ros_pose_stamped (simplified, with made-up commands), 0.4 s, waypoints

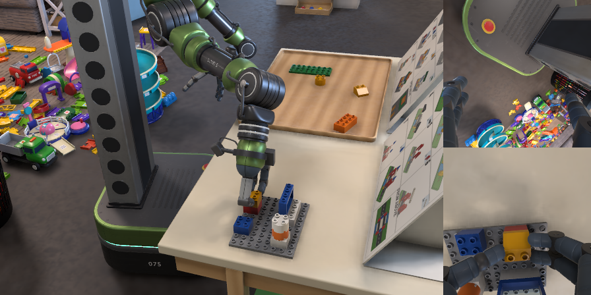R 416 -685 783, -1 3 -100, 19 98 2, 25, tips 0 -22 128, 12 21 130, -12 21 130. L 142 210 557, -50 -10 -86, -74 -47 48, 126, tips 0 75 145, 12 -74 147, -12 -74 147. Base. Camera 505 -1519 1478, -14 82 -56, 99 13 -6
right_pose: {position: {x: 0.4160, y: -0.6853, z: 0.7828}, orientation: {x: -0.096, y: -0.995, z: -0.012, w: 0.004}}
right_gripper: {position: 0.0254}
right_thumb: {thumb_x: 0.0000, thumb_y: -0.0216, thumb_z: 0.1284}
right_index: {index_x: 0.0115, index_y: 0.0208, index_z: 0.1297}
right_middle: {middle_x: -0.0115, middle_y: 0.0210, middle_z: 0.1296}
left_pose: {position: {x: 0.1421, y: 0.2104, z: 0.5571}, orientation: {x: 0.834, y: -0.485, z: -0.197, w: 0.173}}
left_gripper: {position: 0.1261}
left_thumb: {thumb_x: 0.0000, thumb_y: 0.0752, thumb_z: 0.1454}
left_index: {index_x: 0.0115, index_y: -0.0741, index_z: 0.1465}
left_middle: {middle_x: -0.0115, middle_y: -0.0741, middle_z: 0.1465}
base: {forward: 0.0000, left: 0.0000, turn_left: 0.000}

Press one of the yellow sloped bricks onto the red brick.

right_pose: {position: {x: 0.4154, y: -0.6838, z: 0.7904}, orientation: {x: -0.096, y: -0.995, z: -0.014, w: 0.002}}
right_gripper: {position: 0.0303}
right_thumb: {thumb_x: 0.0000, thumb_y: -0.0249, thumb_z: 0.1285}
right_index: {index_x: 0.0115, index_y: 0.0239, index_z: 0.1299}
right_middle: {middle_x: -0.0115, middle_y: 0.0241, middle_z: 0.1300}
left_pose: {position: {x: 0.1422, y: 0.2102, z: 0.5573}, orientation: {x: 0.833, y: -0.487, z: -0.197, w: 0.174}}
base: {forward: -0.0002, left: -0.0003, turn_left: 0.000}
